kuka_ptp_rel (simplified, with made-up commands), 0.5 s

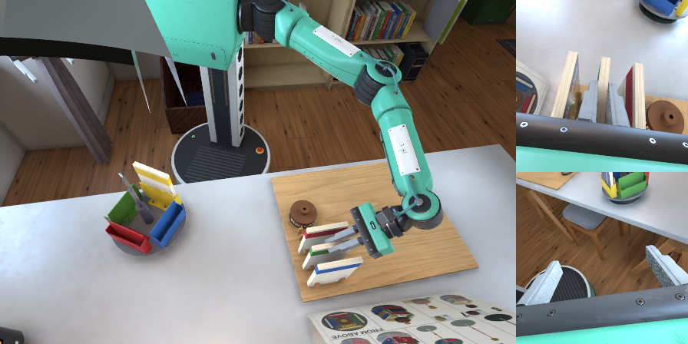R joints -17 52 44 129 -64 85 -38, 382 -365 258, 34 79 -51, 91 -41 -4, 110. L joints 75 63 -79 50 -40 77 -89, 685 556 155, 34 -73 -59, -91 -42 0, 11. Torso joints 557. Base. Camera 981 427 790, -58 -12 -80, -25 97 3

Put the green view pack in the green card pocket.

R: PTP_REL {A1 -0.03, A2 -0.05, A3 0.07, A4 0.01, A5 0.02, A6 0.05, A7 -0.02}
L: PTP_REL {A1 2.34, A2 0.74, A3 0.47, A4 1.08, A5 -1.06, A6 1.37, A7 2.51}
L: GRIP(0.0)
